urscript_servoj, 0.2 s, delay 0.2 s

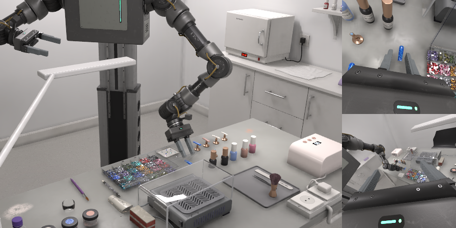R joints 44 45 -30 118 -56 24 -104, 458 -111 480, -1 98 -21, 99 -2 -17, 110. L joints 28 48 -106 101 57 -77 -93, 376 417 34, 50 47 -73, 69 -73 0, 34. Torso joints 885. Camera 1917 519 846, -92 -11 -38, -13 99 3
servoj([0.7765, 0.7891, -0.5251, 2.0646, -0.9763, 0.4118, -1.8105]) # right
rq_move(0) # right
servoj([0.4947, 0.8460, -1.8526, 1.7651, 0.9867, -1.3492, -1.6238]) # left
rq_move(177) # left
set_torso([0.885])

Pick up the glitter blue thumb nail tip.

servoj([0.7764, 0.7890, -0.5250, 2.0656, -0.9761, 0.4111, -1.8098]) # right
servoj([0.4698, 0.8201, -1.8051, 1.7294, 0.9470, -1.3540, -1.6012]) # left
